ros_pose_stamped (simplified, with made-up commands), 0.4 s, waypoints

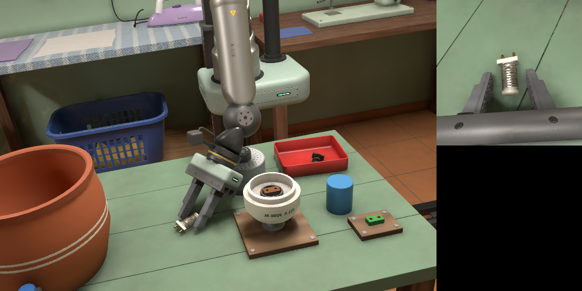R 612 -234 17, 36 -61 -71, -86 -50 0, 41. Camera 1325 -263 551, -87 12 -47, 19 98 -10
pose: {position: {x: 0.6116, y: -0.2338, z: 0.0173}, orientation: {x: 0.801, y: -0.462, z: 0.331, w: 0.188}}
gripper: {position: 0.0413}

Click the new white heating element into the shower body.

pose: {position: {x: 0.6116, y: -0.2342, z: 0.0181}, orientation: {x: 0.801, y: -0.461, z: 0.331, w: 0.188}}
gripper: {position: 0.0013}
